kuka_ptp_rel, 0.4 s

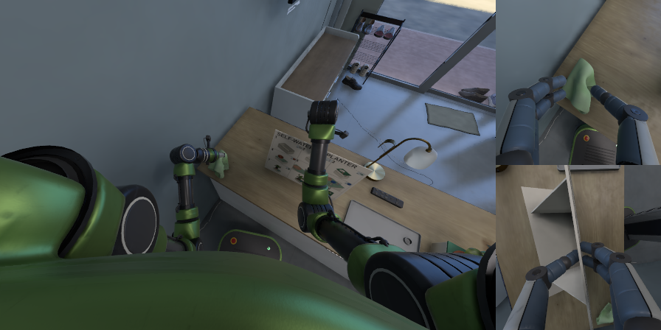R joints -10 20 113 152 108 10, 533 -213 284, -22 -19 -96, -92 36 14, 0, tips 0 -4 143, 12 10 147, -12 11 146. L joints 17 -11 124 42 -87 74, 497 269 173, 56 13 -82, 13 -99 -7, 36, tips 0 27 145, 12 -26 147, -12 -26 147. Torso joints 649. Base. Head 11 62. Camera 96 13 886, 46 9 -88, 19 -98 0

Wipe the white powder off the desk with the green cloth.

R: PTP_REL {A1 2.58, A2 3.52, A3 -8.67, A4 1.77, A5 -5.50, A6 0.52}
R: SET_index({index_x 0.0, index_y -1.9, index_z -0.5})
L: GRIP(36.4)
